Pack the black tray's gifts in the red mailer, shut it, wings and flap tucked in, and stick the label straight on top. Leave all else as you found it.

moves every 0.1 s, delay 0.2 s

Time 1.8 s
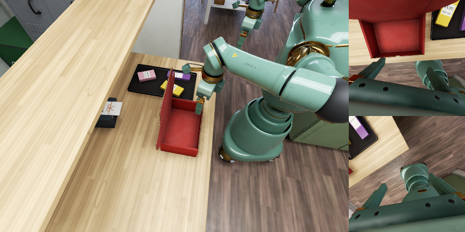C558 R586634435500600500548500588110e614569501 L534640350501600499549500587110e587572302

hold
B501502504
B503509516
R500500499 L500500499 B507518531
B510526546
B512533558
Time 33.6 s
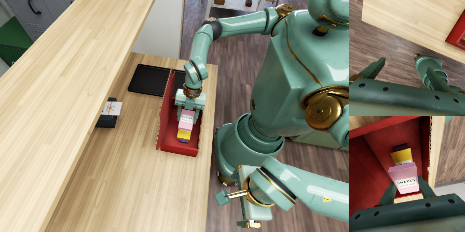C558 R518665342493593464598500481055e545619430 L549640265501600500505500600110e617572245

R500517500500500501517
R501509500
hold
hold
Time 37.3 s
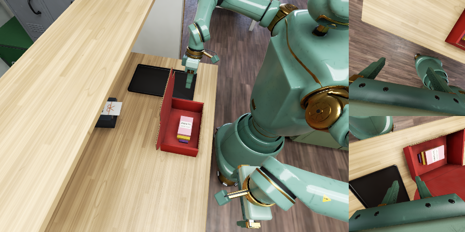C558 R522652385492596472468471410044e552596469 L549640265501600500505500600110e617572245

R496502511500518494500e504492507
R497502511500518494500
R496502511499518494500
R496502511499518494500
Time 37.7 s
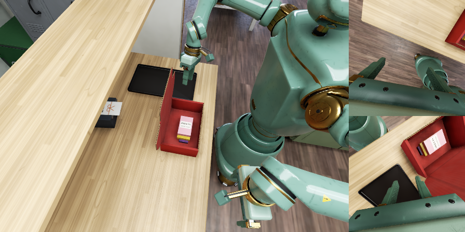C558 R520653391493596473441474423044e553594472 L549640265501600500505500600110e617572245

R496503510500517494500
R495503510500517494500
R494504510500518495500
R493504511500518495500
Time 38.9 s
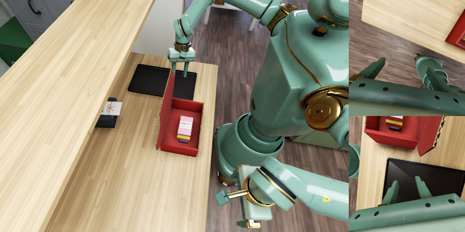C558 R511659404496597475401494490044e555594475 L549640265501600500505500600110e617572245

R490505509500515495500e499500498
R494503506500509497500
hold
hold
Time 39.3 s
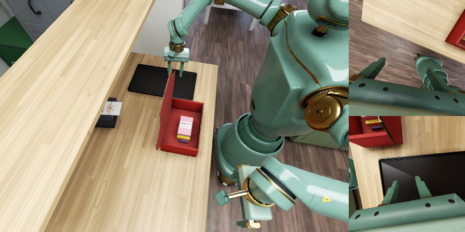C558 R507661407498597476400500509044e555593474 L549640265501600500505500600110e617572245

hold
R501498500 L501498500
R501493500e502502501 L501493500e501485505
R501485500500500501500e504501502 L501486500e501472507
R501478500e505495500 L501478501500500501500e501466507
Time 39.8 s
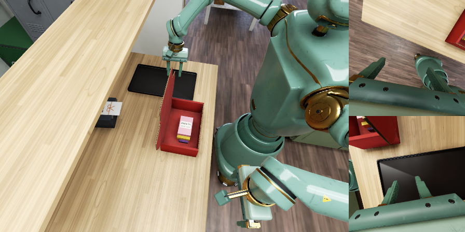C558 R506661408498597476401500510044e555594474 L549639265501600500505500600110e617570246

R501474500e506491499 L502474501e501466507
R501472500e506488498 L501472500e501467507
R500475500e505487497 L500475499e500471505
R501478500e505486497 L500478500e500475503
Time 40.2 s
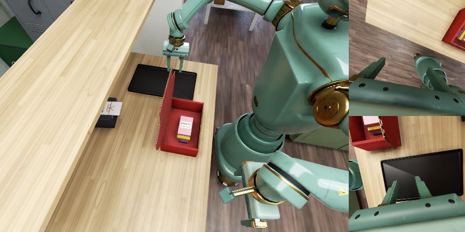C558 R507651407497597476401499510044e557590474 L550630265500600500505500600110e618555249

R501482500e505487497 L500480500e500478502
R500482500e504487497 L501481500e500478501
R500481500e504487496 L501481500e500477501
R501477500e505485496 L500478500e500475502
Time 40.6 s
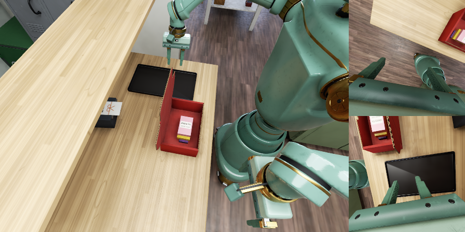C558 R507642408497597476401500510044e559584472 L549621265500600500505500600110e618545250

R501478500e505484496 L500478500e499476502
R500479500e504485496 L500478501e499476502
R500480500e504486496 L500479500e499476502
R500479500e504486495 L500478500e499476502
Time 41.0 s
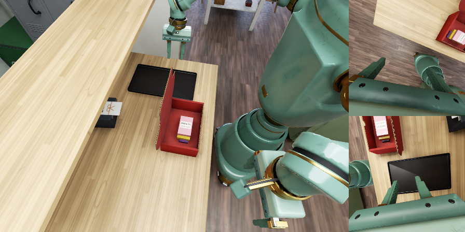C558 R507633407497597476401500510044e561578470 L550612265500600500505500600110e617535251

R500480500e504486495 L500479500e498476502
R500483500e504488495 L500482501e497477501
R500489501e503494496 L500489500500500500500e497483500
R500496501500500499500e501501497
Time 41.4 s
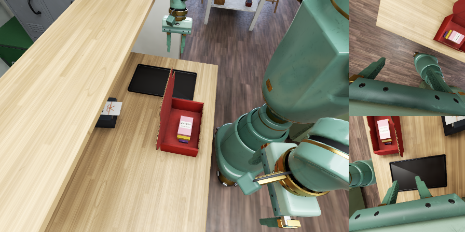C558 R506624407497597476401500510044e562572468 L549602265500600500505500600110e617525252

hold
hold
L500498501
hold
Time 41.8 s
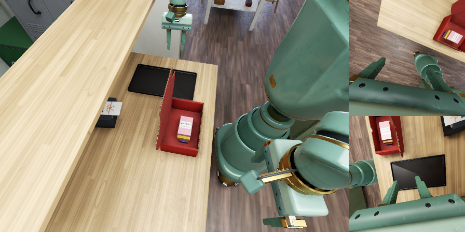C558 R506624408498597476400501510044e563573468 L549602265501600500505500600110e616523252

R501499500 B500501500
B500507498
B501518494
B502529490
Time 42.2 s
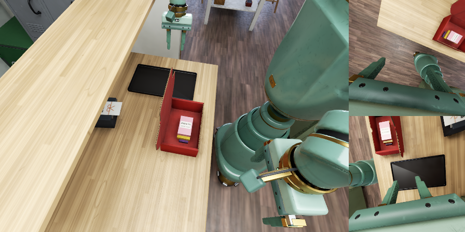C558 R506623407498597476401500510044e563573467 L549601265500600500505500600110e616523251

B503539486
B504545484
B504547483
B503543485
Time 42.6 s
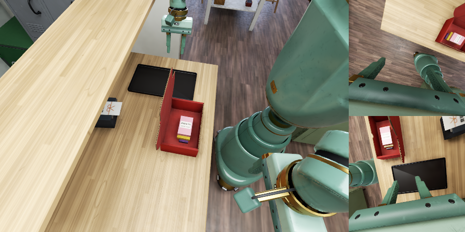C558 R506623399497597476401500513044e564573455 L544601255500600500508500600110e609523237

B503537487
B502528490
B501516494
hold
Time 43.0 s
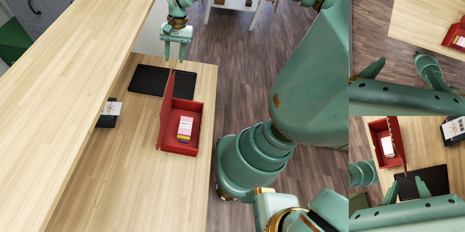C558 R505623387496597476402500517044e566573442 L537602242500600500512500599110e602523223

hold
hold
hold
hold
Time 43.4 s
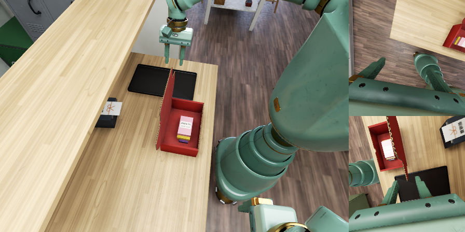C558 R505623386496597476402500518044e566573441 L536601241500600500513500599110e602523222

hold
hold
L503503498502506502485
L506508495505512505469
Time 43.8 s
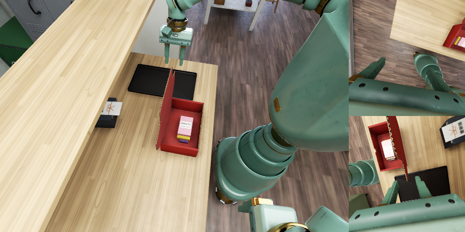C558 R505623386496597476402500518044e566573441 L536601241500600500513500599110e602523222

L508511493506516507500
L508511493506517507486
L506511495506517506500
L504512498506516506488
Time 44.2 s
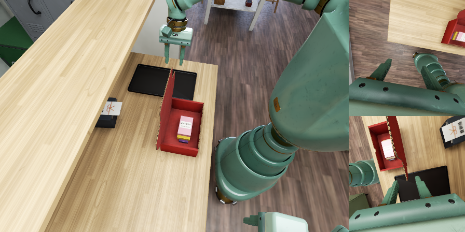C558 R505623386496597476402500518044e566573441 L538605239494600508530495595066e610534214

L502515500506516506500
L499517503506516506493
L494521506507516506500
L489524510507516507500
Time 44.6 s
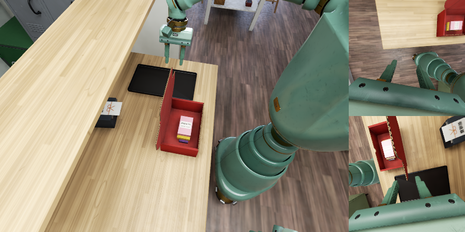C558 R505623386496597476402500518044e566573441 L539612239488597521556489582046e614543210

L484528515507516507500
L480531519507516506500
L476532523507517506500
L473529527506517506497
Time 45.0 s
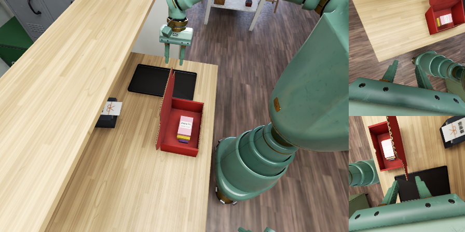C558 R505623386496597476402500518044e566573441 L534621244486593533572487568046e609558207

L472524531506516506500
L470519534506516505500
L468511537505517505500
L467506541504518505500
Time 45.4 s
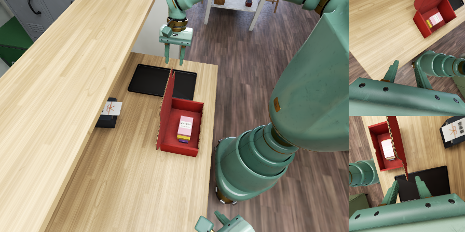C558 R505623386496597476402500518044e566573441 L521634258490588547589487543043e596581210

L467501542503518505500
L466498543503517505500
L466496544503517505500
L466497544503518505500
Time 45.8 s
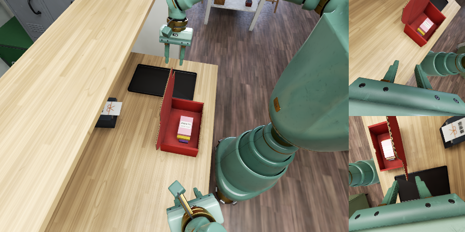C558 R505623386496597476402500518044e566572441 L509635273497585553597490521043e578596224

L466497543503518505500
L468497541503517505500
L473497534503513504500
L481497525502509503500
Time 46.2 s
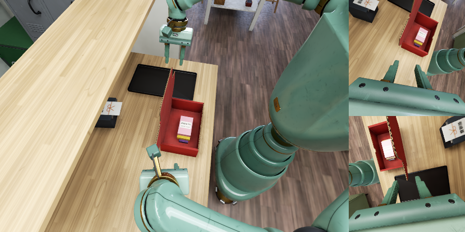C558 R505623386496597476402500518044e566572441 L496634292507582557600496494043e559598244

L490498513501505502500
hold
hold
hold
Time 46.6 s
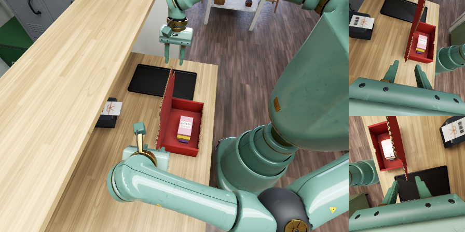C558 R505623386496597476402500518044e566573441 L489633301512581558598500481043e553596254

hold
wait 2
L501499499
hold
hold
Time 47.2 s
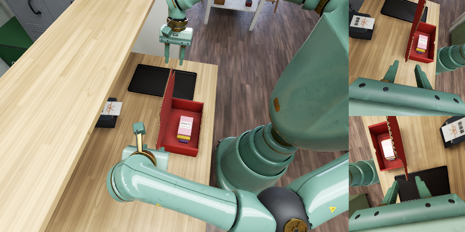C558 R505623386496597476402500518044e566573441 L489633301511581558598500482043e553596254

hold
R501508499 L501506505
R501517497 L502512509500501500500
R501523496 L502516512
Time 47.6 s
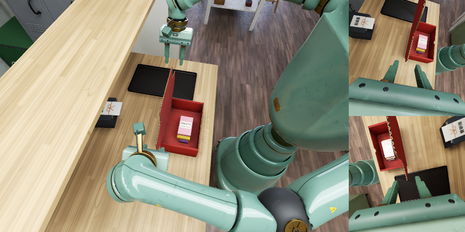C558 R505624386496597476402500518044e566573441 L489634302511581558598500482043e554597254

R500522496 L501516512
R500523496 L502517513500501500500
R501523496 L503517513
R501521497 L502515511
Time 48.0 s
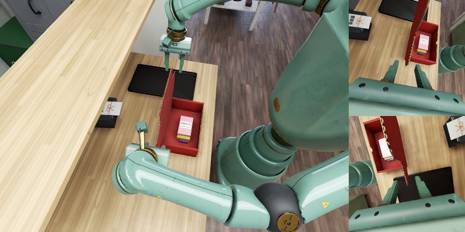C558 R505636384496597476402501518044e565579439 L490642307512581558598500480043e554600257

R501518497 L501513509499501501500
R500510498 L501507506
L501502502500500500500
R501499500
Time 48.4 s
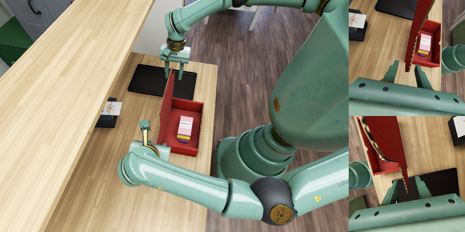C558 R505642383496597476402501518044e566583438 L490647311512581557598500479043e554603260

R501499500500501501460 L501499500500500500460
R501499500500501501460 L501500500500500500460
R500499501500500500476 L501500500500500500468
hold
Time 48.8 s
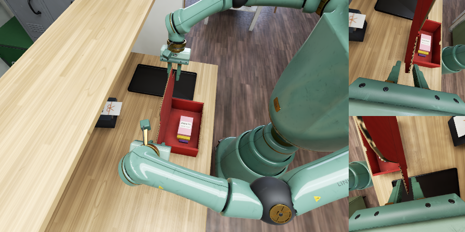C558 R505642383495597476402500519002e566583438 L491647311513581558598500479002e554603260

R500499500
hold
hold
R503499499500507500500 L503500499500493500500
R505499499500514500500 L505500499500485500500
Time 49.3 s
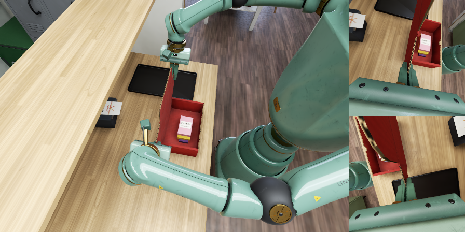C558 R505642383496597476402500520002e566583438 L491647311512581558598500480002e554603260

R507499498500518501500 L508500499500482500500
R507499498500518500500 L508500499500482500500
R507499498500519500500 L508500500499481499500
R506499497500519500500 L508500500499481499500
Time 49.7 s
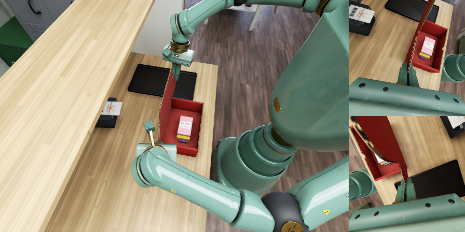C558 R507642382489597478410500544002e567582441 L493647311496581559600501506002e561608251

R506499497500519500500 L509500501499481499500
R506499496500519500500 L509500501499481499500
R505499496500519500500 L508500502499481499500
R505499496500519500500e498492499 L508501503499482499500
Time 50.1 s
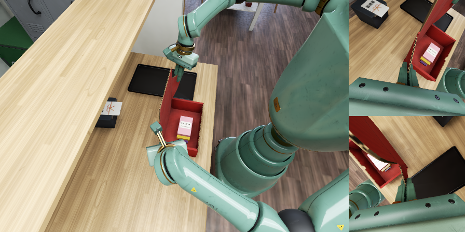C558 R509642380484597482425500567002e568580443 L497647311480580556594500533002e568610243

R505499496500519500500 L508501503499482499500
R505499495500519500500 L508501504499481500500
R504499495500519501500 L508501504499481500500
R504499494500519501500 L507502505499482500500
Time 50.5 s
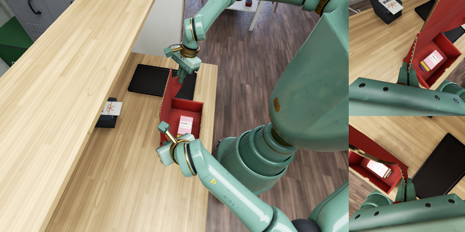C558 R511642378479597487446500584002e567578442 L500646313465580549582501558002e573612239

R505499494500519502500 L507502505500482500500
R505499494500519502500 L507503505500482500500
R505500494499519502500 L508503505500482501500
R504500494499519503500 L508504506500482502500
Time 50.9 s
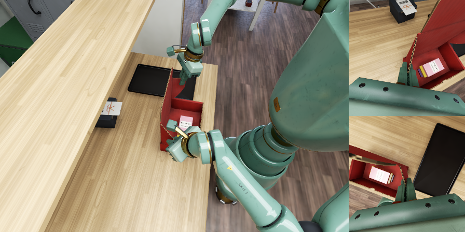C558 R513642376474596494471498596002e565576440 L503646315452579538563501577002e576615239

R505500493499518504500 L507505506501482503500
R506501493499518505500 L507505506501483503500
R507502493499517507500 L508507506502483505500
R507503493499516508500 L508508506502484506500
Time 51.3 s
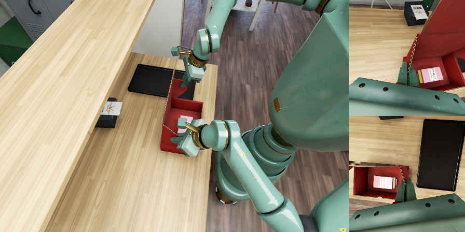C558 R515643373468595500494498600002e564575436 L505647317440575528544502590002e579621244

R509504493499515510500 L509510505503485508500
R510506493499514512500 L509511504504487510500
R511508494499510514500 L510513502504490512500
R512509495499507515500e498508490 L510515500503493514500
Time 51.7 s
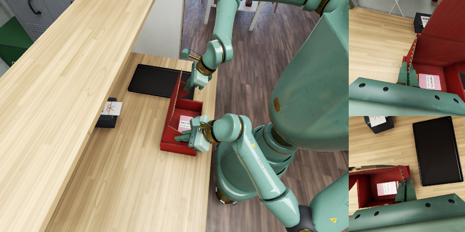C558 R517645371454588509517499599002e562576432 L508649319425563518522500597002e587630249

R512511497500504517500 L510516499503496515500
R512511497501501517500 L509517497502498516500
R512512498502500518500e503528493 L508518497501500516500
R511513499503499517500e508537495 L507518496500501516500
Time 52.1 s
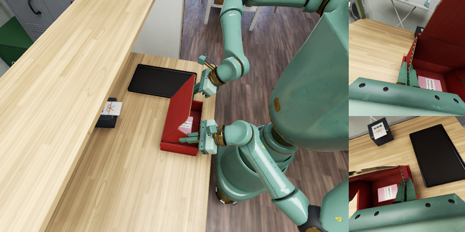C558 R522650369432571515522501597002e561581428 L513654319409538517517497598002e599634248

R509512500503497516500e512540499 L505518496500502515500
R508511500503497514500e513535501 L504516496499502513500
R505507500502498508500e509521501 L503512497499501507500
hold
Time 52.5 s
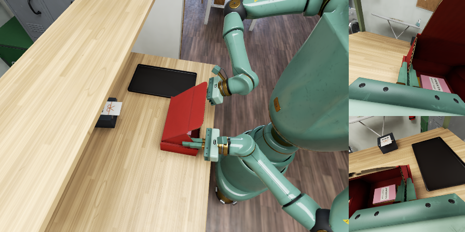C558 R526655369417553517519499598002e565597426 L515659318404516522522499598002e606635246

R501499500
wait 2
R500499500498500500513
hold
R501499500499499499500
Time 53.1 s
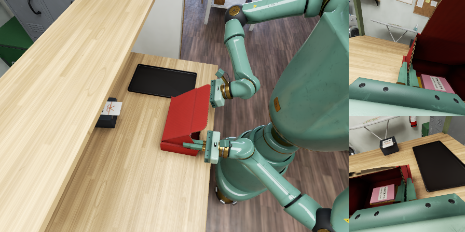C558 R526655369416552517519499598010e566599426 L515659318403515522522499598002e606635247

hold
R502499499
R511493498e508514505
R522486497500500500506e515526509
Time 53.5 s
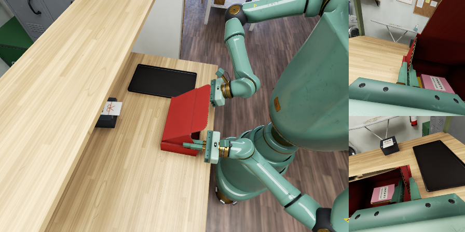C558 R526655369417553516518500598015e566598426 L515659318403515522522499598002e606635247

R523482497503497497500e515522510
R518481496507492494509e509510509
R511483496509489492500
R506487497510488491508
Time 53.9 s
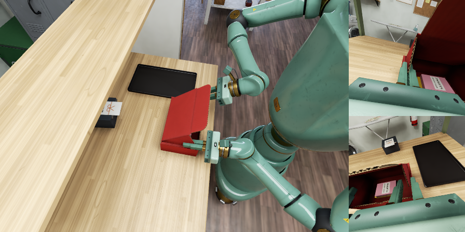C558 R534649367418555514515497599030e571606430 L515659318403515522522499598002e606635247

R503488498510488490500
R503488498510488490508
R502488498510488490500
R502487497510488490507
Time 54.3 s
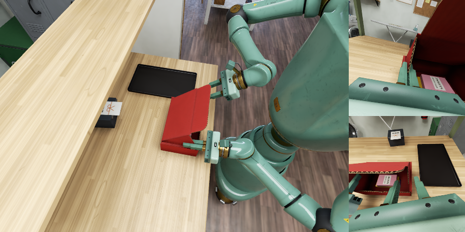C558 R537644366425565508496483598046e568599432 L515659318403515522522499598002e606635247

R502487497510488490500
R502486497510487489506
R502486497510487489500
R501484496509487490505
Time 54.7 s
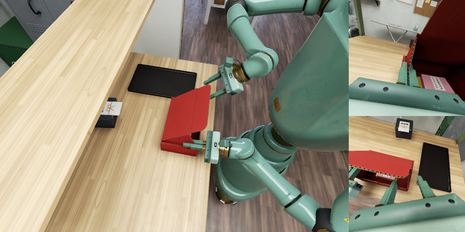C558 R538638365434575505475471592059e565590433 L515659318403515522522499598002e606635247

R500484495509487490500
R499483494509487490500
R498481492508486490500
R498480490507486490500
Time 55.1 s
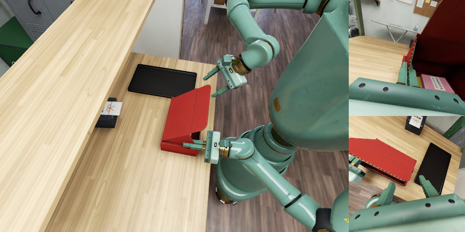C558 R538632363445584504453465581064e563581433 L515659318403515522522499598002e606635247

R496479489507486490500
R494480488507486490500
R491483487506485491500
R488487485506484491500
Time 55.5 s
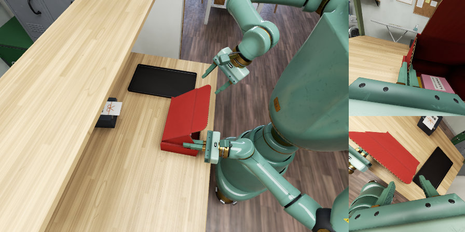C558 R536622359460591503430467564064e561573429 L515659318403515522522499598002e606635247

R483493484505484491500
R479499483505485491500
R475506482505485492500
R472511481505484492500
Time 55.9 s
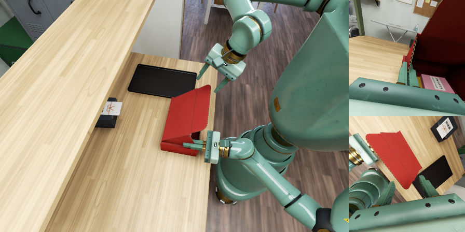C558 R531619353471596502415473546064e558573422 L515659318403515522522499598002e606635247

R473517481504484493500
R478520482504485494500
R494522487502491496500
R510523493
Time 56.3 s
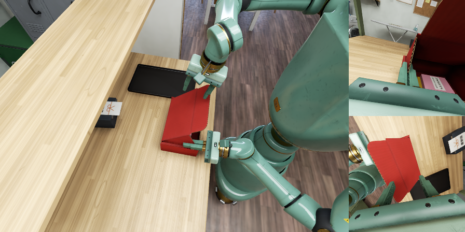C558 R520624346483598502404483524064e557578409 L515659318403515522522499598002e606635247

R516525497e504520503
R513526498500500501500
R510529498
R506531499500500502496
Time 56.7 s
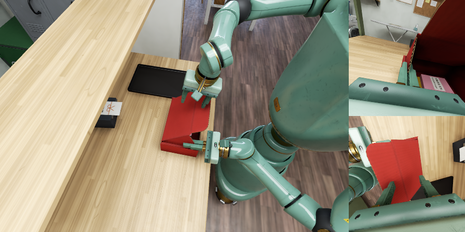C558 R523634342485599503403485518064e558585408 L515660318404515522522500598002e606635247

R498528501501500507500
R490523503502500513491
R489517503503500516500
R491510502502500514510
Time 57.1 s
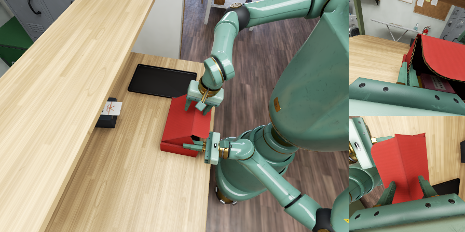C558 R524644342480598503404480518051e560592408 L515660318403516521521500598002e606635247

R498503501501500503500
R504497500499501492500
R509490499498501487500
R511485499498500487500 L501501500500501500512
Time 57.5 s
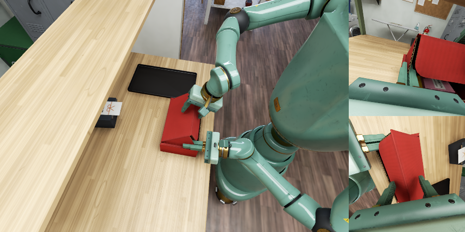C558 R522647343470595506406470517062e561593408 L515660318404517520520500598002e606635247

R508489499499500492500
hold
hold
R500499500 L502499500
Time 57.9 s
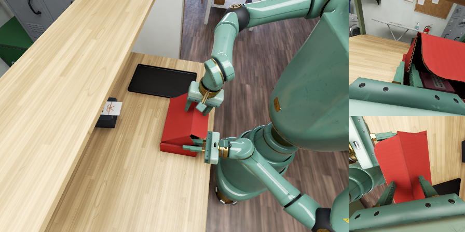C558 R525643342485599503403484518061e560590408 L515661318404517521521500598014e606635247

L513497498
L524495495e514495488
L529494493e517494486
L525495493500500499500e515493486
